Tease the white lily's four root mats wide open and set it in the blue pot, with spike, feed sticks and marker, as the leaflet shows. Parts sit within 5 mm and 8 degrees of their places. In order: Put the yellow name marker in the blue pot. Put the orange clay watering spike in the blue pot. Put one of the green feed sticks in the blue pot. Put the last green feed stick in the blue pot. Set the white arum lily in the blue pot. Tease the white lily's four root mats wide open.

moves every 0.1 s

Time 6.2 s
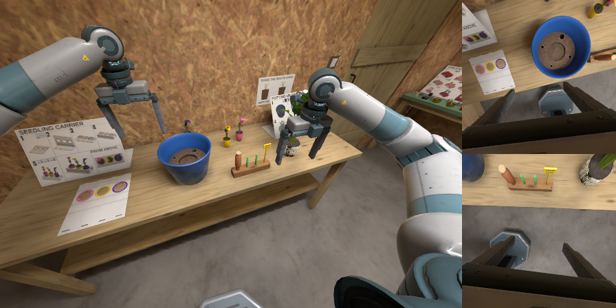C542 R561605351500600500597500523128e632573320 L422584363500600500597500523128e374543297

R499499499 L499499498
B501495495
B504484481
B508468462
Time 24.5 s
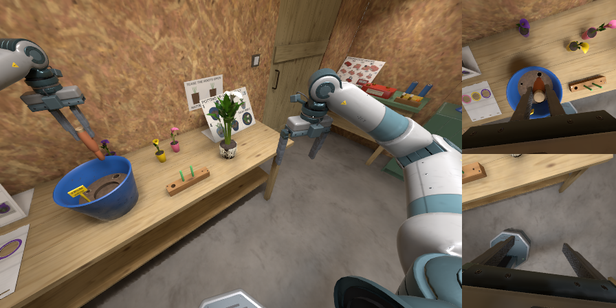C542 R561605351500600500597500523128e632573320 L362590367500600500588500548032e361540283

hold
hold
hold
hold
L500512499
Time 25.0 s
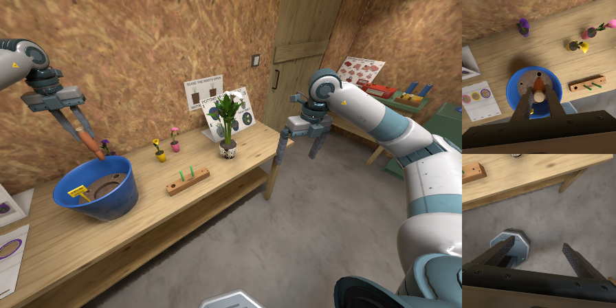C542 R561605351500600500597500523128e632573320 L363590367500600500588500548032e361540283

L501527499
L501546499e496521500
L501556499e496525501
L501555500
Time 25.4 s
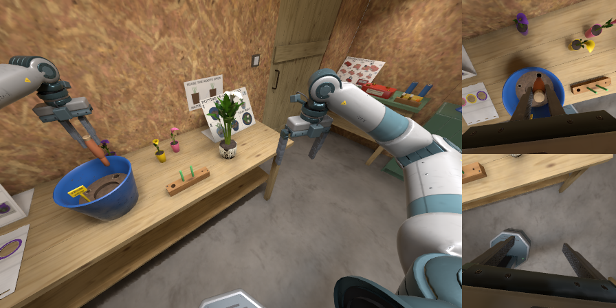C542 R561605351500600500597500523128e632573320 L363602367500600500588500548032e359545282

L501548499
L501537499
L500530498
L500528498
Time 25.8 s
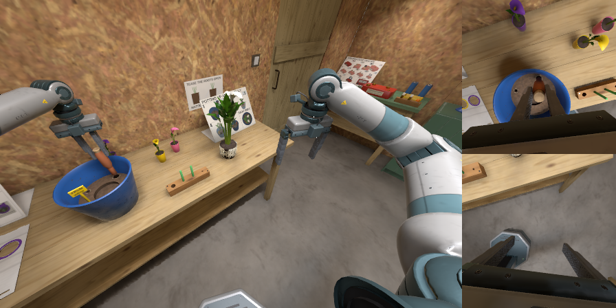C542 R561605351500600500597500523128e632573320 L363616368500600500588500548032e358552282

L500528498
L501529499
L500527499
L501520499
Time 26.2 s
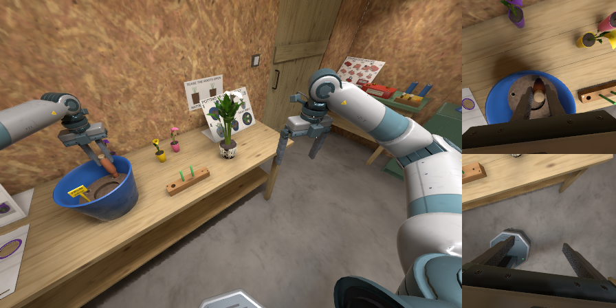C542 R561605351500600500597500523128e632573320 L363626368500600500588500548032e358556282

L500510499
hold
hold
hold
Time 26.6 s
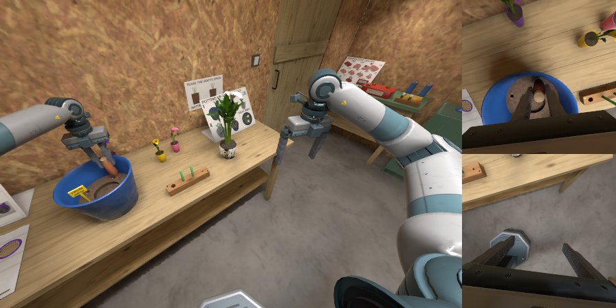C542 R561605351500600500597500523128e632573320 L363628368500600500588500548032e358558282

hold
L500500498500500500515
hold
hold
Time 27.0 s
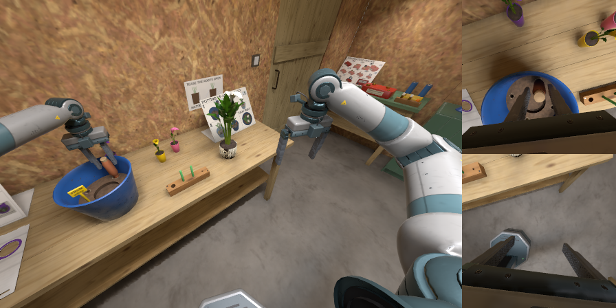C542 R561605351500600500597500523128e632573320 L363629367500600500588500548047e358558282

hold
L501491499
L501478499
L502462500
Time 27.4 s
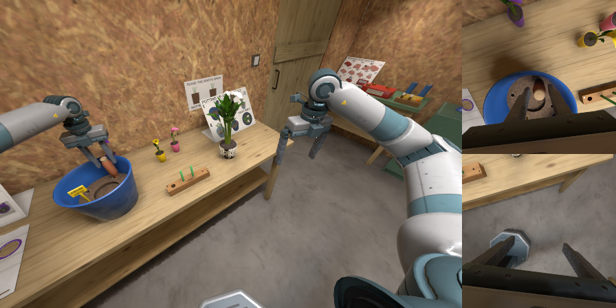C542 R561605351500600500597500523128e632573320 L363625367500600500588500548047e358557282

L504448500
L517450502500498500500
L536466504500495500500
L554489507499491500500
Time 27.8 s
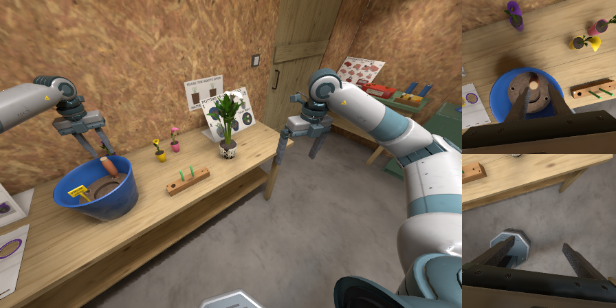C542 R561604352500600500597500523128e632573320 L369612369500600501586500551047e359550283

L564506508499489500500
L568516509500489500500e521506525
L569520509500489500500e523508525
L569521508500489500500e526508527
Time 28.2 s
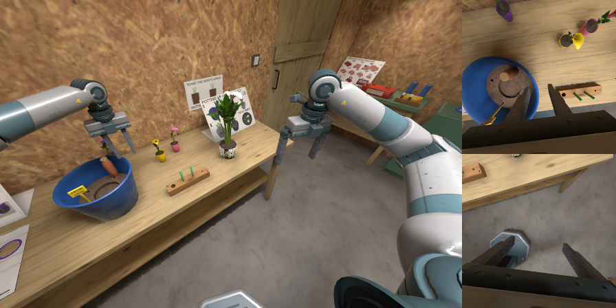C542 R561605351500600500597500523128e632573320 L391616372499600500579501561047e364551289

L569521509500489499500e528510527
L569521509500489499500e530510527
L569521509500489499500
L569521509500489499500
